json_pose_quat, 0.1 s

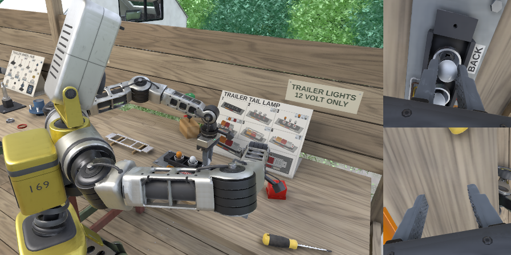R 473 -297 894, 0 0 -100, -91 -42 -1, 54. L 534 3 887, 0 0 -100, -91 -42 0, 24. Base. Camera -74 -746 1514, 51 73 -44, 83 -56 3
{"right": {"position": [0.473, -0.297, 0.894], "rotation": [0.003, -0.843, 0.537, -0.001], "gripper": 0.054}, "left": {"position": [0.534, 0.003, 0.887], "rotation": [0.001, 0.842, -0.540, 0.000], "gripper": 0.024}, "base": [0.000, 0.000, 0.000]}

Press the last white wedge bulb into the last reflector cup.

{"right": {"position": [0.473, -0.297, 0.893]}, "left": {"position": [0.534, 0.003, 0.883], "rotation": [-0.001, 0.842, -0.540, -0.004], "gripper": 0.014}}
